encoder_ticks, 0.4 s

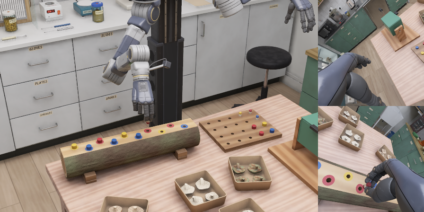R joints 63 47 -46 94 30 -88 14, 520 -426 1031, 0 0 -100, 94 -34 -1, 4, tips 15 37 124, 24 57 125, 6 54 125, -10 42 57, -21 41 52. L joints -29 104 62 104 -74 -104 -71, 458 319 1237, 0 0 -100, -100 0 0, 96, tips 15 12 123, 21 -106 124, 4 -106 125, -13 -107 122, -28 -104 102. Torso joints 654. Base. Camera 1801 -1053 1915, -76 40 -51, 47 88 -1
2759,2586,1521,3120,2384,1045,2211,4,15,37,124,24,57,125,6,54,125,-10,42,57,-21,41,52,1722,3232,2754,3236,1206,865,1236,96,15,12,123,21,-106,124,4,-106,125,-13,-107,122,-28,-104,102,654,0,0,2048

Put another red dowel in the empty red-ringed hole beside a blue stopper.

2776,2547,1492,3107,2361,1096,2203,0,16,43,122,23,52,123,6,53,125,-10,42,57,-21,41,52,1722,3232,2755,3236,1206,866,1236,96,15,12,123,21,-106,124,4,-106,125,-13,-107,122,-28,-104,102,654,0,0,2048
